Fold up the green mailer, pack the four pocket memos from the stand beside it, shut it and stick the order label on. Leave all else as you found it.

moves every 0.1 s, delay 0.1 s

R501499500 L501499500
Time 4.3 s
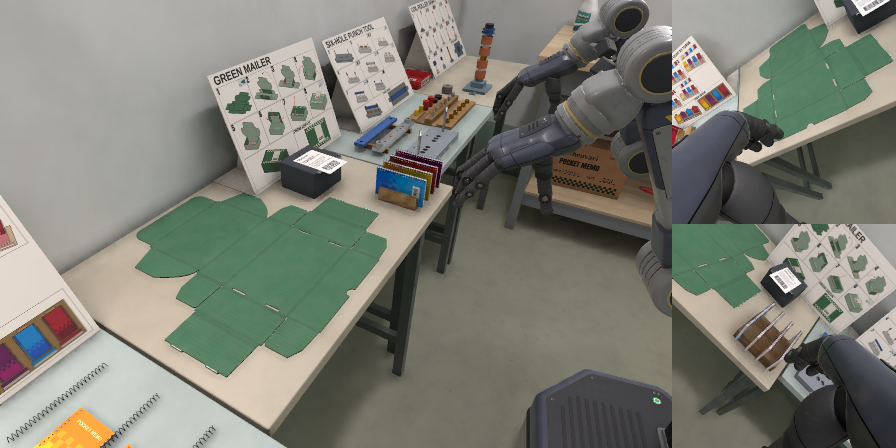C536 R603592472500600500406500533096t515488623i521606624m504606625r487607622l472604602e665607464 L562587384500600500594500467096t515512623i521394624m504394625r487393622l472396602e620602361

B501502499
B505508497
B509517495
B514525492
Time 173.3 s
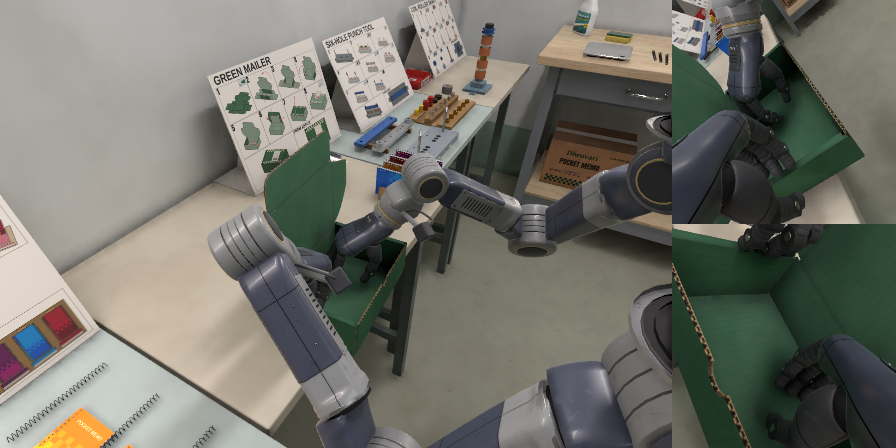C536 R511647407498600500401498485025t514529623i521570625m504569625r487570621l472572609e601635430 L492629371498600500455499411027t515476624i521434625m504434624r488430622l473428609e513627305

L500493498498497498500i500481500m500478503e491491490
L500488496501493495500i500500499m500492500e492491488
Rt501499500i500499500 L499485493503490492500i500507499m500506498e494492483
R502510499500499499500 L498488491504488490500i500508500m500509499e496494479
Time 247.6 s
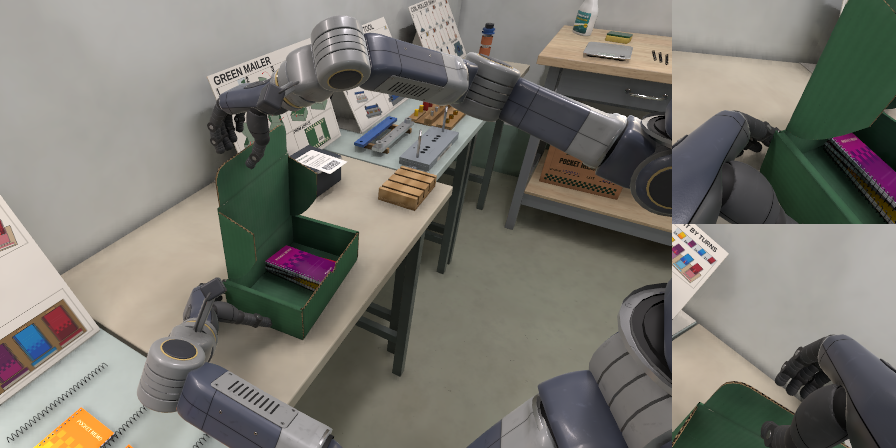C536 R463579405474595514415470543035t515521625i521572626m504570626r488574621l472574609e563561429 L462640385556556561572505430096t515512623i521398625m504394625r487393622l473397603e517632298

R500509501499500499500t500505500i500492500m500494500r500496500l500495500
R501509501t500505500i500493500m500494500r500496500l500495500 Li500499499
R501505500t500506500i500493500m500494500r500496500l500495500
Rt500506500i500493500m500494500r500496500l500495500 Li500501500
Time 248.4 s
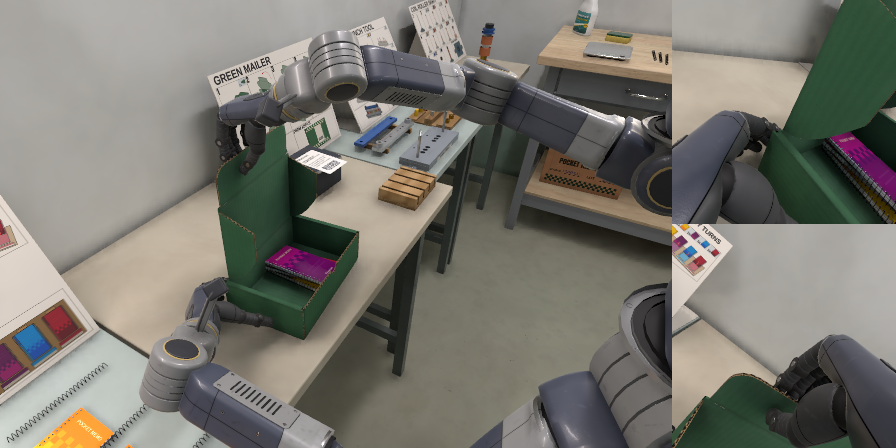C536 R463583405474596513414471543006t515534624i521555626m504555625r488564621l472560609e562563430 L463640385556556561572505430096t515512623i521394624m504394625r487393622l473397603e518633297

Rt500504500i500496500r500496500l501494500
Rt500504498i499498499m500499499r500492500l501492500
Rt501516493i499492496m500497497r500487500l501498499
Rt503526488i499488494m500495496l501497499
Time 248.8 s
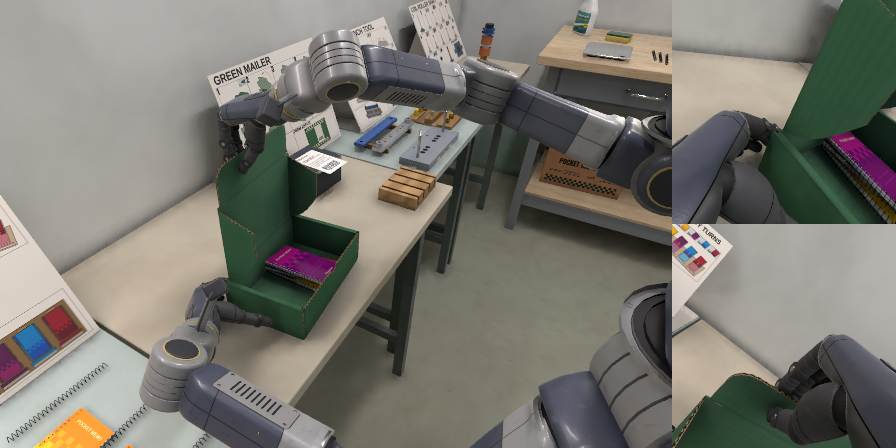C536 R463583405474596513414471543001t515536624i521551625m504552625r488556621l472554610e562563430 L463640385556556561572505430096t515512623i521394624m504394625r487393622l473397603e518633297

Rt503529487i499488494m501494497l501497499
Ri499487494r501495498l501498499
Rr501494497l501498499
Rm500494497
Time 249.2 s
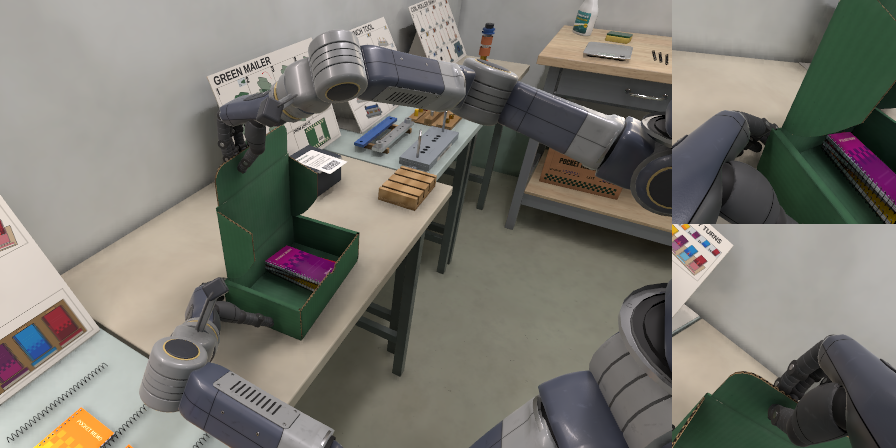C536 R463583406475596513414472543000t516538624i524550625m505551624r487551622l472554609e562563430 L463640385556556561572505430096t515512623i521394624m504394625r487393622l473397603e518633297

Rr501495498l500499500
Rt502527487
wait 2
R506500498503500506500
R511501496506499512500
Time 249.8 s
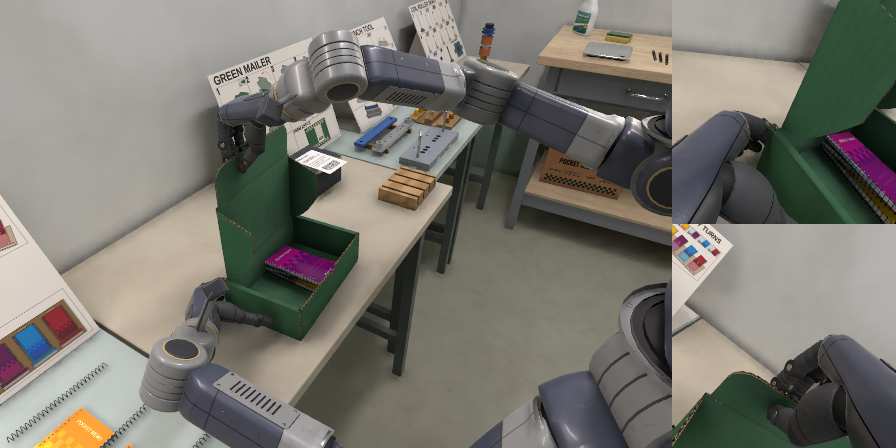C536 R463583406475596513414472543000t516537624i526549624m504551624r488551622l472554609e562563430 L462640385556556561572505430096t515512623i521394624m504394625r487393622l473397603e518633297

R513503495507499515500i494487494m500496498r501495497l501498499
R512505496507500517500
R510507496507501517500i493486493e508508511
R509509497508501517500
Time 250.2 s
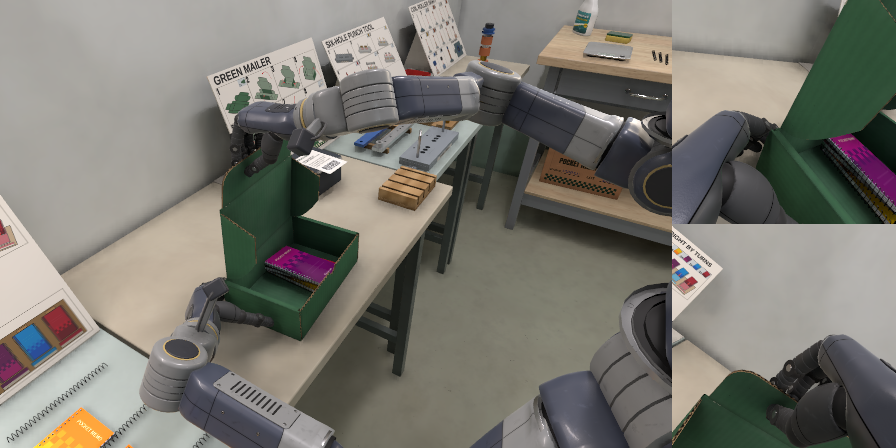C536 R466584404455586522422450538000t517537624i527549625m504551624r488550622l473554609e567566436 L463640385556556561572505430096t515512623i521394624m504394625r487393622l473397603e518633297

R508512498508500516500
R507514499507501516500t503526488i499486493m500494497l502497499
R506516501507501517500
R504519502507501517500t504525489i502487494e498519499 Li500502500
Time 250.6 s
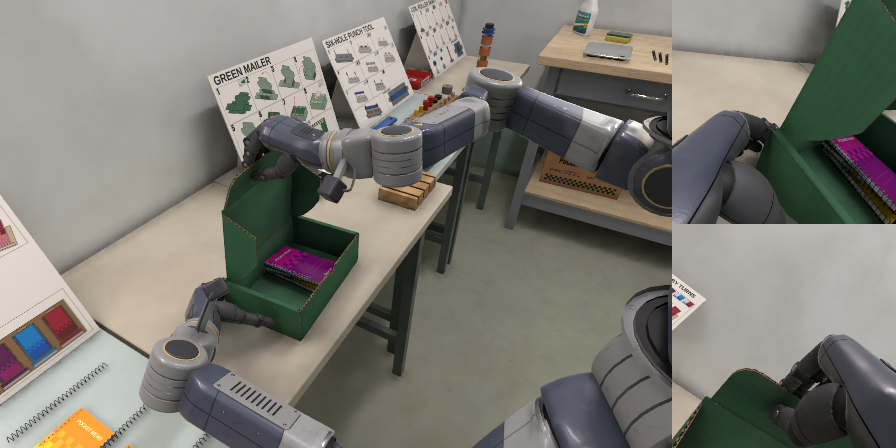C536 R469585402435569531438428529000t515539623i518551625m504552625r488552622l472556610e569571439 L463640385556556561572505430096t515512623i521393624m504394625r487393622l473397603e518633297

R503520502507502516500 Li500502501
R502521502507502516500
R501520503507501516500t503523490i501484493m501492496r501492496l500498499
R501519503507501516500e495520493
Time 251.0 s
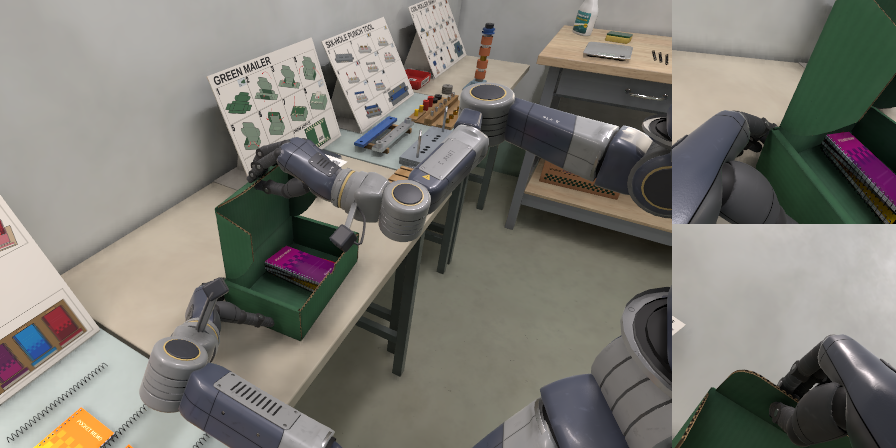C536 R471589401420546539459411519000t515540623i519552625m503553625r488552622l473554609e569578439 L463640385556556561572505430096t515512623i521393624m504394625r487393622l473397603e517633297

R500518503507501517500e494518491
R499517503507501516500 Li501503500
R499512503504501509500
Rm501493497r501494497
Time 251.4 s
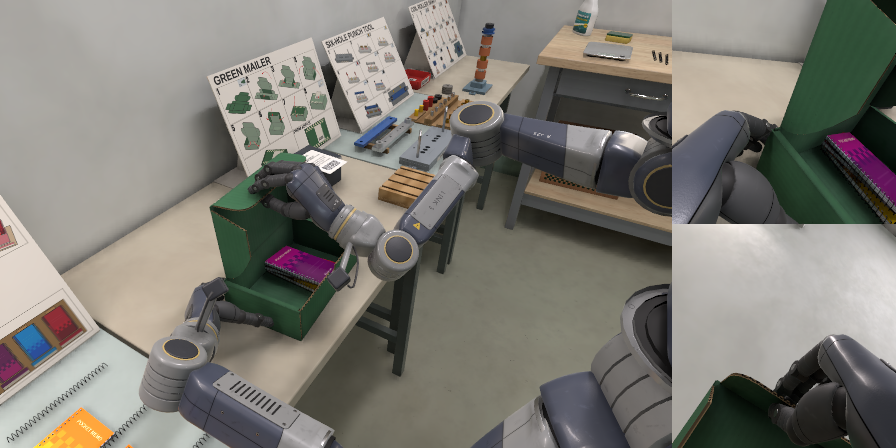C536 R470595401412520543482402508000t515539623i520551625m503552624r487551622l473553608e566586436 L462640385556556561572505430096t515512623i521394624m504394625r487393622l473397603e518632298

R501503502
hold
Li500498499
Li500497499
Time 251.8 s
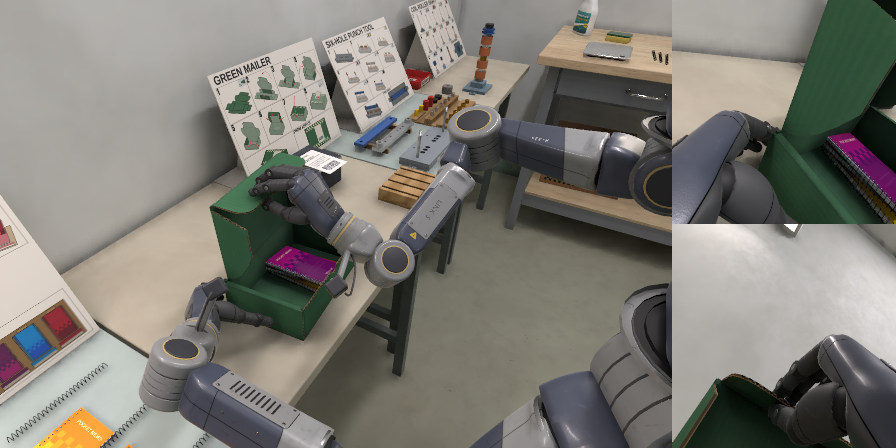C536 R470595401411517543485401507000t515539624i520551625m504552625r487551621l473553608e566587435 L463640385556556561572505430096t515512623i521397625m504394625r487393622l473397603e518632298

Li500496498
hold
Li500496498
hold
Ri500486494m501494497
Li500496498
R499505502501500502500
R498509501502499506500 Li500495498
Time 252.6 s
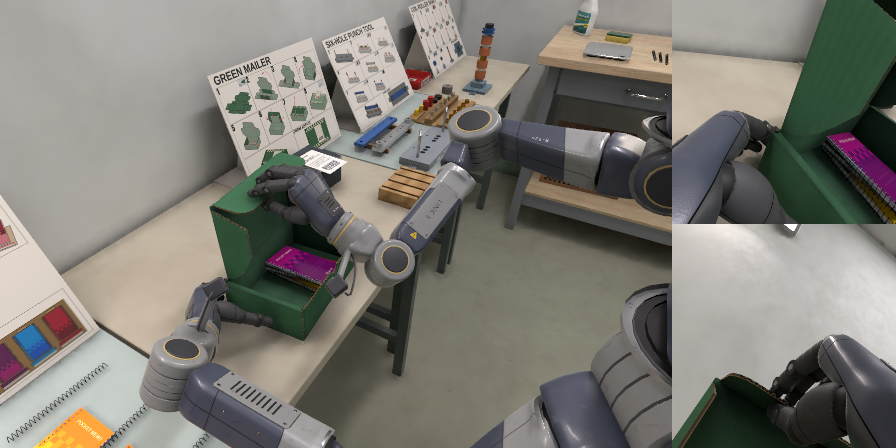C536 R470595402411516543485401507000t517538624i524551625m504552624r488551621l473553608e566587436 L463640385556556561572505430096t515512623i521396625m504394625r487393622l473397603e518633297

R497512501504500508500
R496513502504500509500
R495513503504500509500
R494513503505501509500 Li500497499
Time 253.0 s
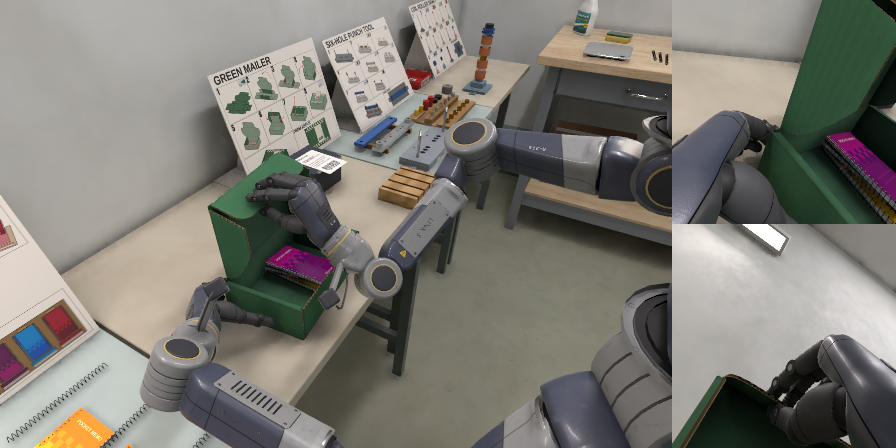C536 R469598402410501543499400501000t517538624i525551625m504552624r488551621l473553608e565591433 L463640385556556561572505430096t515512623i521394624m504394625r487393622l472397603e518633297

R495511502503501506500
R498508501501500502500t501526488i495485493
Li500501500
Li500503501
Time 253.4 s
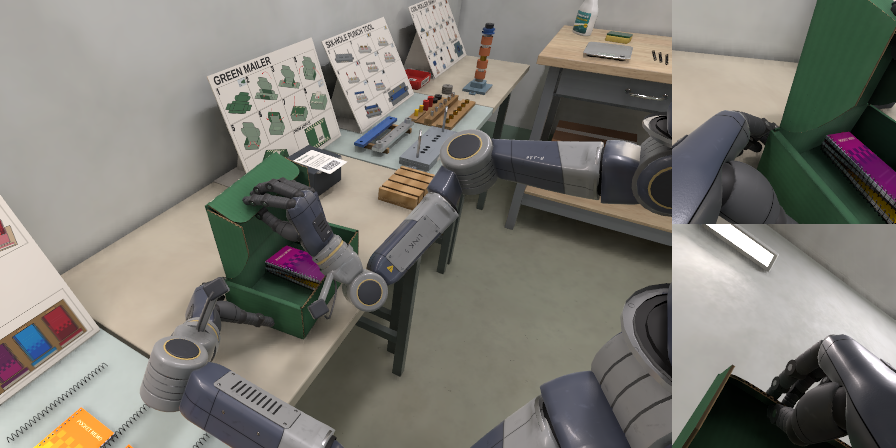C536 R468600403410491543508400497000t517538624i525551625m504552624r488551621l473553608e563595429 L463640385556556561571505430096t515512623i521391623m504394625r487393622l472397603e518633297

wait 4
Ri495484492
hold
hold
Ri499485493
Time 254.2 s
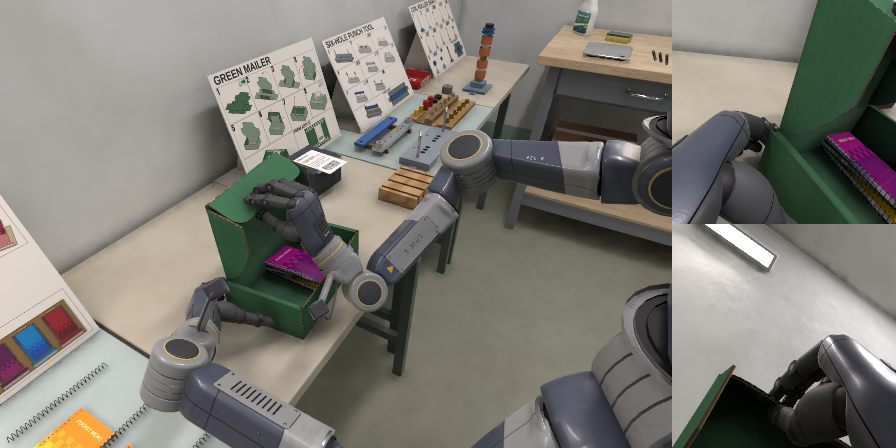C536 R468600403410491542508400496000t515539624i521552625m504552625r487551621l473553608e563595429 L463640385556556561572505430096t515512623i521394624m504394625r487393622l472397603e518633297

R500504501499501497500t502520492i500488495m500494498r501495498
R503500500497501493500t501508497i499495498m500498499r500498499e502492506
R506495498494500487500t499500500i497500500m500501500r500501500l500501500
R507491498493500484500t499498500i498502500m500502500r500502500l500502500
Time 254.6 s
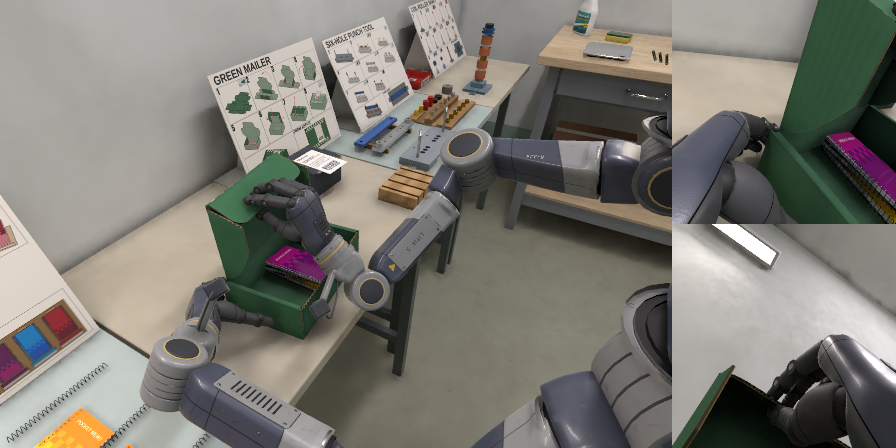C536 R468600403410495543505400498000t516538624i523552625m504552625r487551621l473553608e563594430 L463640385556556561572505430096t515512623i521394624m504394625r487393622l472397603e518633297

R508489498493501484500t500497500i499503500m500503500r500503500l500504500
R507488498493501484500t500496500i499504500m500504500r500504500l500505500
R507487499493500484500t500489500i500514500m500508500r500517501l500509501e506483510
R506487499493500485500t500482500i500521499m500522500r500520500l500518501e506481510
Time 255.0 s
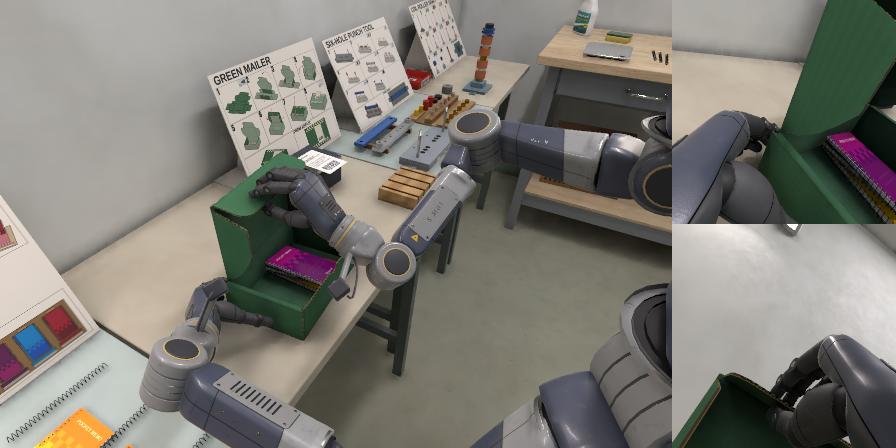C536 R471596401412521542481402509007t515535624i521556626m504556625r487555622l473557608e567588436 L463640385556556561572505430096t515512623i521394624m504394625r487393622l472397603e518633297

R505487499493500485500t500476500i499523498m501527499r501520500l499524501
R504487499493500485500t500478500i500523499m500524499r501519500l499524500
R505486499493500485500t500486500i500514500m500515500r500513500l501515499
R515484493494500487500i501507501m499506501r500510499e503484503 L501499500e499499501
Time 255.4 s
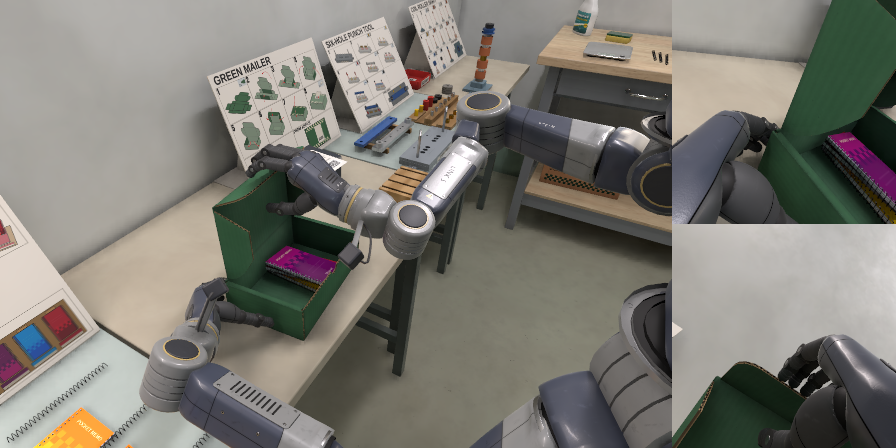C536 R473592401419545538459411519058t515511624i520582625m505584624r488580622l472583610e569580440 L463640385556556561572505430096t515512623i521394624m504394625r487393622l472397603e518633297

R527480487496500490500l501504499e503482503 Le499499501
R525483489497500493500l500502500
R515488496497500494500l499502500
R502489507497501492500
